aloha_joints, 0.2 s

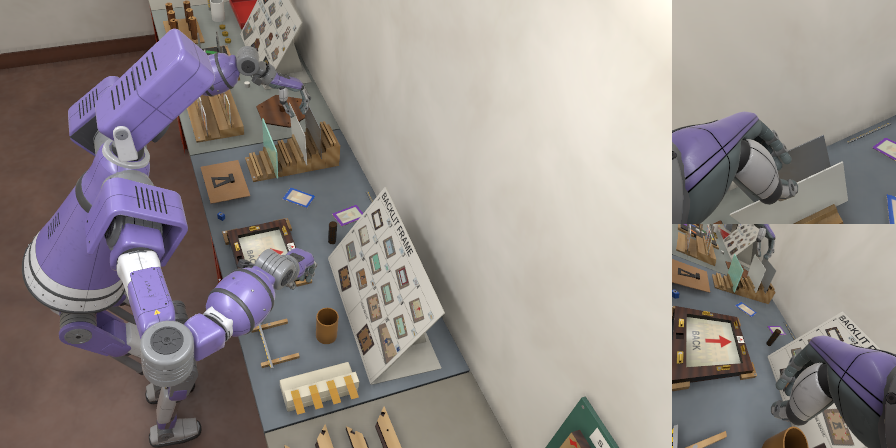R joints -8 89 26 129 90 -43 -9, 402 -251 182, 6 6 -100, 70 71 9, 16, tips 15 32 125, 21 62 126, 4 62 125, -13 63 121. L joints 59 58 -15 92 68 -64 14, 587 365 216, 16 -26 -95, -99 0 -17, 22, tips 15 -28 125, 21 -65 125, 4 -65 125, -13 -66 122. Torso joints 442. Base. Camera 150 -1142 1388, 25 63 -73, 95 -32 4
[1.037, 1.015, -0.261, 1.607, 1.181, -1.118, 0.248, 0.23, 0.015, -0.028, 0.125, 0.021, -0.065, 0.125, 0.004, -0.065, 0.125, -0.013, -0.066, 0.122, -0.146, 1.546, 0.447, 2.259, 1.576, -0.756, -0.158, 0.16, 0.015, 0.032, 0.125, 0.021, 0.062, 0.126, 0.004, 0.062, 0.125, -0.013, 0.063, 0.121, 0.442, 0.000, 0.000, 0.000]

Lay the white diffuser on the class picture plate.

[1.038, 1.015, -0.261, 1.606, 1.182, -1.118, 0.247, 0.23, 0.015, -0.028, 0.125, 0.021, -0.066, 0.126, 0.004, -0.065, 0.125, -0.013, -0.066, 0.122, -0.146, 1.543, 0.447, 2.262, 1.567, -0.758, -0.152, 0.16, 0.015, 0.032, 0.125, 0.021, 0.062, 0.126, 0.004, 0.062, 0.125, -0.013, 0.062, 0.121, 0.442, 0.000, 0.000, 0.000]
